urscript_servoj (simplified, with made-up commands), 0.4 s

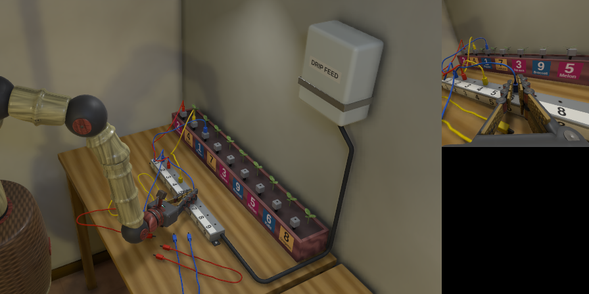R joints 15 33 60 79 127 77 7, 684 47 64, 80 59 -14, 59 -80 0, 11. Torso joints 261. Base. Camera 344 -1210 1141, 28 78 -56, 95 -31 3
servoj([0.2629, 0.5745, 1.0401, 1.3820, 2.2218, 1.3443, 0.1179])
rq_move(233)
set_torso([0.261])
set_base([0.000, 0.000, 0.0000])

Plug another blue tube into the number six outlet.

servoj([0.2628, 0.5758, 1.0404, 1.3820, 2.2207, 1.3455, 0.1201])
rq_move(209)
